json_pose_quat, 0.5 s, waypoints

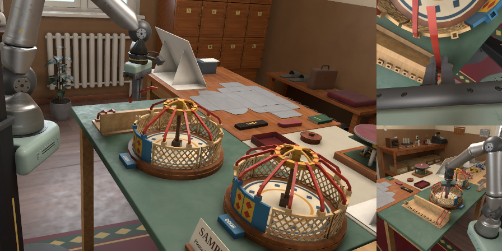R 232 -333 162, 1 1 -100, -97 24 0, 6. Base. Camera -963 -712 596, 91 14 -39, 19 -98 10
{"arm": {"position": [0.232, -0.333, 0.162], "rotation": [0.004, -0.618, 0.786, 0.000], "gripper": 0.006}, "base": [0.000, 0.000, 0.000]}

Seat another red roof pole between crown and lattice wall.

{"arm": {"position": [0.190, -0.377, 0.144], "rotation": [-0.002, -0.676, 0.737, -0.001], "gripper": 0.000}}
